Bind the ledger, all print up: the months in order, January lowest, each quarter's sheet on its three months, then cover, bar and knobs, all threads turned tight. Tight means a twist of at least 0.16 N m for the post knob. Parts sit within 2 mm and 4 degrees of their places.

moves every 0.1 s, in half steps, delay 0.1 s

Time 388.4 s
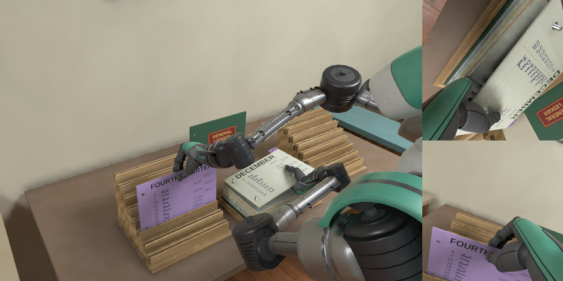C529 R482633447456589512456468584000t513542624i520554626m504554625r491540558l479540553e583580467 L566658492461496592499400495000t515460624i523446624m505448625r488450619l473449609e528636389

Ri495484493r499501499l500501499 L500496500
L502502501
hold
Rt502532484i492483492r500501499 L501504498
L501504498
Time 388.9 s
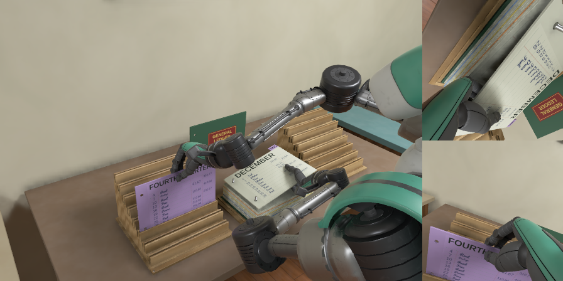C529 R482633446457589512456468584000t516541624i527553626m505554625r490541557l478542551e583580466 L566658492461488591500401487000t515460624i523446624m505448625r488451619l473449609e528637388

L500506500
L500506500
L500506500t501471486r501503499
hold
Ri491482492m500486492r500501499
hold
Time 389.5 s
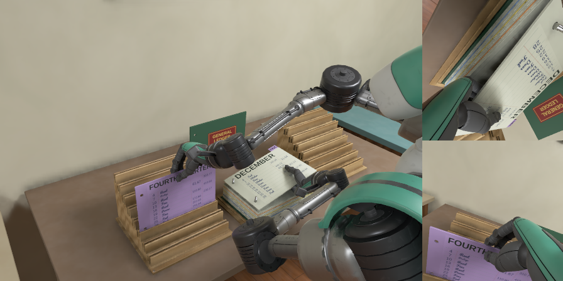C529 R482633446457589512456468584000t517541625i528553626m505554625r490542556l478542551e583580466 L566658491461489591499401487000t516460624i523446624m505448625r489451620l473449609e528637388

L500504500503500499500t500478490i497514493m500504498r500502499
L498502499509500491500t500492497i499505498m500502499r500501500
L497498496515500481500t500501500i501500500m500499500r500499500
L499494497521498475500t500501500i502499500m500499500r500499500l500498500
Ri494481490m502485491 L500488500521498475500t500501500i501498500m500498500r500498500l500497500
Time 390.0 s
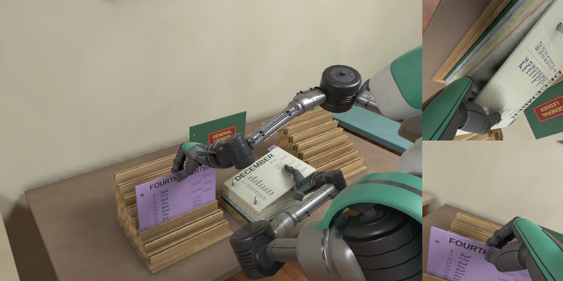C529 R482633446456589512456468584000t515541624i525553626m503554625r490543556l478542551e583580467 L566658491460488591492402483000t516462624i522446625m505447625r489450620l473449609e527638386

L502490501510498487500t500501500i500497500m500498500r500498500l500496500
L505492503499500502500t500505500i500494501m500493500r500496500l500494500
Rm503484491 L508494507492500509500t500511499i500488500m500488500r500488501l500484500
R500496500 L507494508489498512500t500513500i499486501m499488500r500482501l499486501
R500478500 L509494509488498514500i499491500m499490500r500484500l500487500
